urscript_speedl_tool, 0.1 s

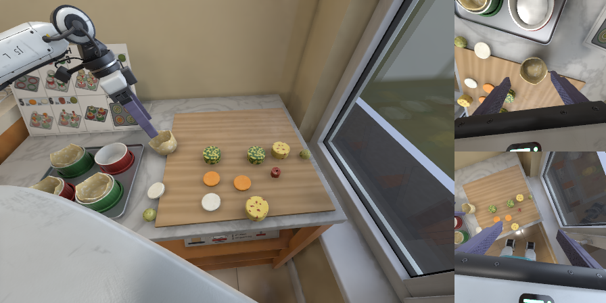R 164 -72 151, 14 94 31, 91 0 -42, 128. L -238 341 417, 26 97 1, -48 12 87, 95. Head 25 48. Camera 464, 0 74 67, 100 0 0

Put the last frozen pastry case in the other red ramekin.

speedl(in_tool([0.000, 0.000, 0.000, 0.00, 0.00, 0.00]), a=5) # right
rq_move(0) # right
speedl(in_tool([-0.021, 0.011, -0.005, 0.00, 0.00, 0.00]), a=5) # left
rq_move(66) # left
set_head([0.00, 0.00])
